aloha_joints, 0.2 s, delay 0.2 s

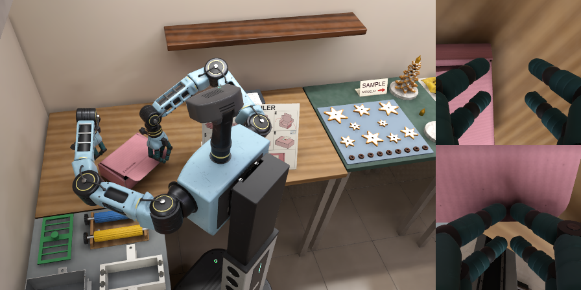R joints 111 23 -115 105 -66 73 -21, 392 -50 121, -15 -1 -99, 5 -100 1, 3, tips 19 -10 131, 19 10 131, -19 9 131, -19 -9 131. L joints 83 21 -75 65 -107 91 46, 614 124 146, 16 0 -99, 99 7 16, 34, tips 18 26 131, 19 -25 131, -19 -25 131, -19 25 131. Torso joints 714. Base. Camera -423 657 1351, 41 -54 -73, -78 -62 3
[1.451, 0.363, -1.316, 1.142, -1.876, 1.597, 0.807, 0.31, 0.018, 0.026, 0.131, 0.019, -0.025, 0.131, -0.019, -0.025, 0.131, -0.019, 0.025, 0.131, 1.944, 0.398, -2.007, 1.827, -1.144, 1.277, -0.360, 0.03, 0.019, -0.010, 0.131, 0.019, 0.010, 0.131, -0.019, 0.009, 0.131, -0.019, -0.009, 0.131, 0.714, 0.000, 0.000, 0.000]

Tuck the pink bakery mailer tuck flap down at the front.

[1.430, 0.101, -1.365, 0.872, -1.926, 1.506, 0.802, 0.31, 0.018, 0.026, 0.131, 0.019, -0.025, 0.131, -0.019, -0.026, 0.131, -0.019, 0.025, 0.131, 1.925, 0.395, -2.028, 1.850, -1.185, 1.236, -0.334, 0.03, 0.018, -0.009, 0.130, 0.019, 0.010, 0.131, -0.019, 0.009, 0.131, -0.019, -0.009, 0.131, 0.714, 0.000, 0.000, 0.000]
